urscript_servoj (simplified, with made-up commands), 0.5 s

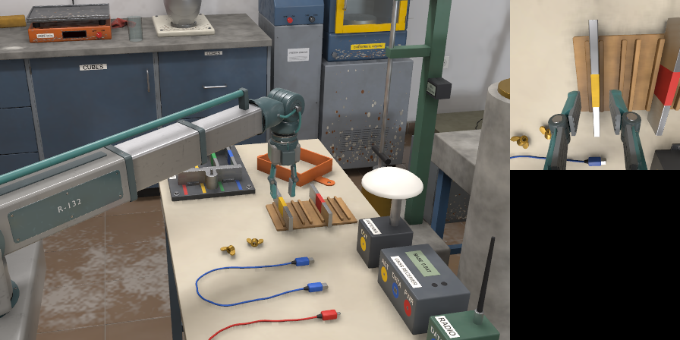R joints -31 93 161 152 0 -93 -59, 709 402 79, 0 0 -100, 100 0 0, 34. Torso joints 624. Base. Camera 341 -971 804, 19 88 -43, 98 -21 0
servoj([-0.5460, 1.6249, 0.161, 0.152, 0.0047, -1.6240, -1.0259])
rq_move(165)
set_torso([0.624])
set_base([0.000, 0.000, 0.0000])

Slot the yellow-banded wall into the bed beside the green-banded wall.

servoj([-0.5485, 1.5763, 0.160, 0.152, -0.0039, -1.5735, -1.0063])
set_base([0.000, 0.000, -0.0001])
